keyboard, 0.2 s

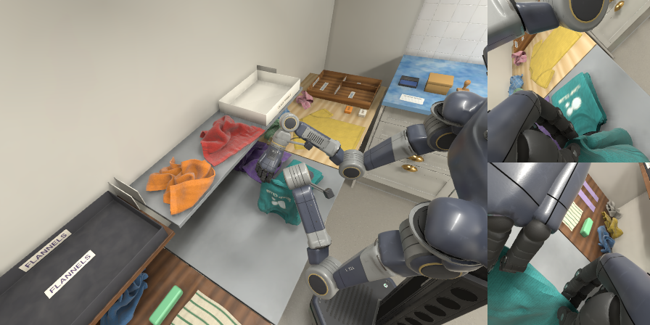R 44 740 638, -14 99 9, -54 0 -84, 3, tips 16 43 122, 21 60 125, 4 61 125, -13 56 122, -27 58 109. L 156 741 565, -14 99 9, -54 -1 -84, 0, tips 16 -44 122, 20 -58 125, 4 -59 125, -13 -54 122, -27 -56 109. Base. Camera 978, -6 71 70, 100 8 0

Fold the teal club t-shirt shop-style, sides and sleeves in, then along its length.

R> d1 x3 L> d1 B 12 -35 0.0
